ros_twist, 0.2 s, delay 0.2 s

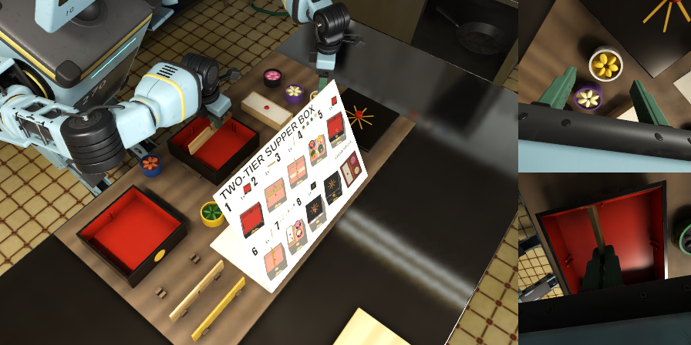R 426 53 107, 3 16 -99, 98 -17 0, 4. L 611 335 108, 0 1 -100, 34 -94 -1, 74. Base. Camera 916 -600 1000, -28 51 -81, 88 48 0

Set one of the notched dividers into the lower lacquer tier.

right_twist: {linear: {x: 0.004, y: 0.004, z: -0.050}, angular: {x: -0.13, y: -0.01, z: -0.05}}
right_gripper: {position: 0.000}
left_twist: {linear: {x: 0.000, y: 0.000, z: 0.000}, angular: {x: 0.00, y: 0.00, z: 0.00}}
left_gripper: {position: 0.074}
cmd_vel: {linear: {x: 0.000, y: 0.000}, angular: {z: 0.00}}
